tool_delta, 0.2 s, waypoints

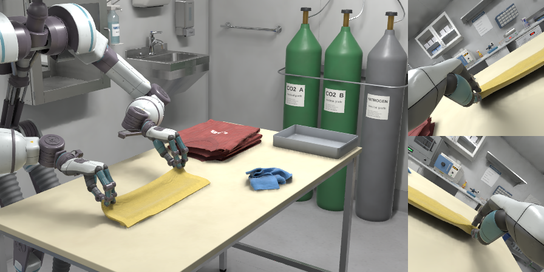R -299 713 1654, 44 84 -31, 69 -54 -48, 4, tips 22 47 151, 30 71 154, 5 72 154. L -93 708 1974, 44 85 -30, -70 53 48, 0, tips 22 -45 154, 30 -65 156, 6 -63 155. Base. Camera 764, 0 29 96, 100 0 0

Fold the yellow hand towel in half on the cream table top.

R500490502498500500496t501510497i500490497m500496498 L500512503502500500500t501480493i499516494m501505497 B500500500
